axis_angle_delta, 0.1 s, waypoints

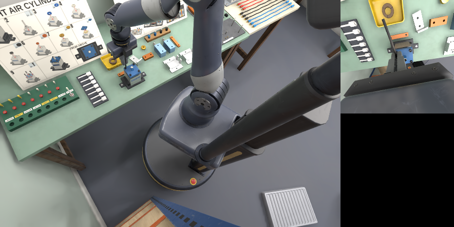R 446 5 927, 1 0 -100, -29 -96 0, 4. Base. Camera 75 399 1608, 10 -40 -91, -85 -51 13

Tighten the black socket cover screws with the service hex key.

position: 0.1 0.2 -0.4; rotation: -0.02 -0.10 0.99 1.0; gripper: 0.0
base: 0.0 0.0 0.0
